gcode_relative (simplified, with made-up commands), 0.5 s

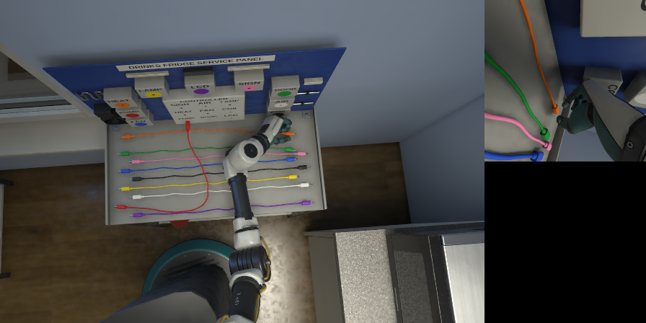R 490 -528 30, -25 -71 -66, 94 -34 0, 10, tips 15 29 124, 15 64 125, 6 43 75, -10 40 66, -21 39 60. Base. Camera 236 -290 1270, 17 -6 -98, -32 -95 0

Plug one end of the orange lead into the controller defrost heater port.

G91 G1 X2.3 Y-0.3 Z-18.5 A0.0 B0.0 C0.0 S9.6
